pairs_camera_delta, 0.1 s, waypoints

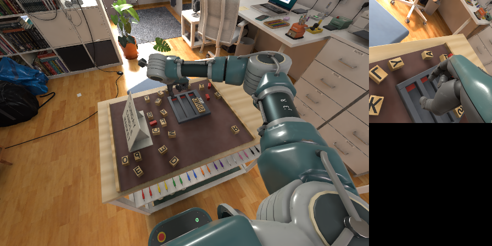R -39 -145 691, 0 58 81, 58 -66 47, 22, tips 15 21 124, 15 73 125, 6 44 72, -10 41 63, -22 40 56. Base. Camera 550, 0 -58 -81

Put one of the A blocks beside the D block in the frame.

position x=-69 y=-6 z=+6 rotation rx=+0.0 ry=-16.0 rz=-21.5 grip=-1 thumb thumb_x=+0 thumb_y=+0 thumb_z=+0 index index_x=+0 index_y=-1 index_z=+0 middle middle_x=+0 middle_y=+0 middle_z=+2 ring ring_x=+0 ring_y=+0 ring_z=+3 little little_x=+0 little_y=+0 little_z=+3 | base forward=+0 left=+0 turn_left=+0.0
